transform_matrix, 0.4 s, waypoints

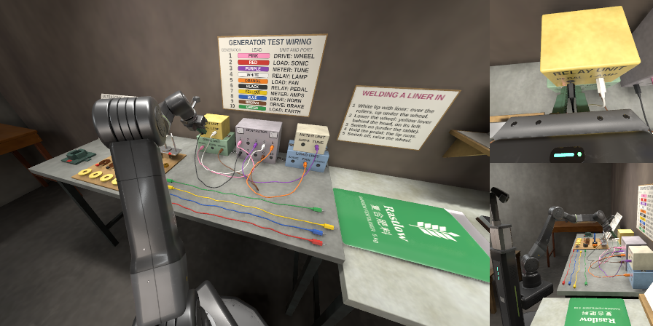R 642 -437 150, 31 -53 -79, -87 -50 0, 15. Base. Head -42 34. Camera -104 -60 500, 61 -55 -57, -67 -74 0
matrix: 0.395 -0.867 0.305 0.642 -0.687 -0.499 -0.528 -0.437 0.609 -0.001 -0.793 0.150; gripper: 0.015
base: 0.000 0.000 0.000
head: -0.739 0.601

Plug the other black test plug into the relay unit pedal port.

matrix: 0.393 -0.866 0.310 0.648 -0.684 -0.500 -0.531 -0.448 0.615 -0.003 -0.789 0.151; gripper: 0.000
